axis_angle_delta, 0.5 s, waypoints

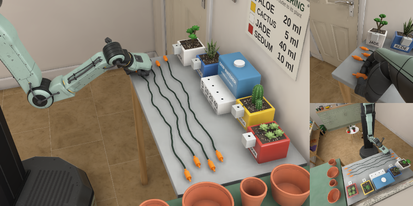R 543 233 -1, -22 43 -87, 89 46 0, 2, tips 23 39 128, 26 67 130, 8 52 86, -13 48 76. Camera 792 -1160 907, -10 79 -61, 99 9 -5

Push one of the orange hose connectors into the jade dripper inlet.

position: -0.6 -0.3 2.2; gripper: 0.0; thumb: 0.1 0.7 -0.2; index: 0.0 -0.6 -0.3; middle: 0.0 0.0 -0.8; ring: 0.0 0.1 -0.5
